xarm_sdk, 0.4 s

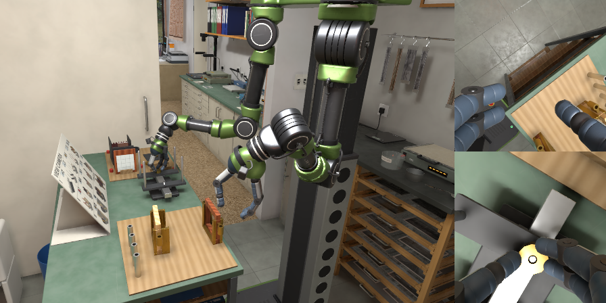R 474 -428 953, 8 -13 -99, -82 -57 1, 16, tips 0 -17 144, 12 13 145, -12 19 147. L 431 329 1184, 26 0 -97, 74 -64 20, 46, tips 0 32 145, 12 -31 147, -12 -31 147. Base. Camera 723 940 1605, -37 -85 -38, -92 39 4
right.set_servo_cartesian([474.0, -427.8, 952.9, 179.3, -8.9, -55.0])
right.set_gripper_position(108)
right.move_thumb(0.0, -16.9, 144.0)
right.move_index(11.5, 13.3, 145.4)
right.move_middle(-11.5, 19.3, 146.9)
left.set_servo_cartesian([431.0, 329.3, 1184.4, 168.4, -9.7, 51.0])
left.set_gripper_position(308)
left.move_thumb(0.0, 31.8, 145.0)
left.move_index(11.5, -31.0, 146.7)
left.move_middle(-11.5, -30.9, 146.6)
base.move(0.0, 0.0, 0.0)

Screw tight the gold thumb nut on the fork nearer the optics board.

right.set_servo_cartesian([472.8, -427.9, 950.0, 180.1, -8.9, -100.3])
right.set_gripper_position(0)
right.move_thumb(0.0, -0.5, 138.2)
right.move_index(11.5, 1.4, 141.4)
right.move_middle(-11.5, 2.0, 141.0)
left.set_servo_cartesian([431.0, 328.2, 1184.7, 168.4, -9.6, 51.0])
left.set_gripper_position(312)
left.move_thumb(0.0, 32.2, 144.9)
left.move_index(11.5, -31.2, 146.9)
left.move_middle(-11.5, -31.1, 146.6)
base.move(-0.2, -0.1, 0.0)
